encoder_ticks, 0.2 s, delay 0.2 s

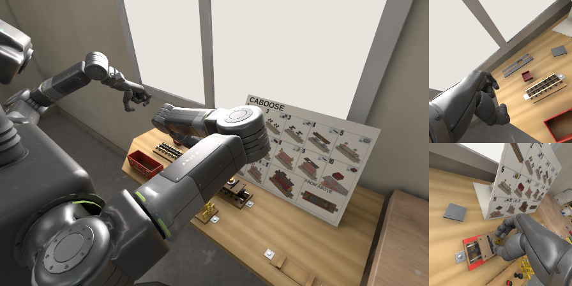R joints 103 7 -104 98 72 -103 136, 464 -13 75, 0 0 -100, 69 -73 0, 20, tips 14 29 124, 25 64 125, 6 64 125, -10 42 57, -22 42 52. L joints 78 73 -52 120 72 -86 43, 449 327 198, 0 0 -100, -100 0 0, 23, tips 17 -20 106, 17 -74 107, 6 -44 74, -10 -40 66, -21 -39 59. Torso joints 265. Base. Camera 26 -451 586, 62 55 -56, 65 -76 -3
3221,2127,864,3158,2868,879,3591,20,14,29,124,25,64,125,6,64,125,-10,42,57,-22,42,52,2938,2874,1462,3413,2864,1069,2537,23,17,-20,106,17,-74,107,6,-44,74,-10,-40,66,-21,-39,59,265,0,0,2048

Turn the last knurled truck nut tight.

3263,2309,831,3343,2711,1221,3109,22,15,29,124,24,65,125,6,65,125,-10,41,64,-22,40,57,2947,2872,1467,3411,2870,1060,2535,24,16,-20,107,17,-74,107,6,-44,74,-10,-40,66,-21,-39,59,260,0,0,2048
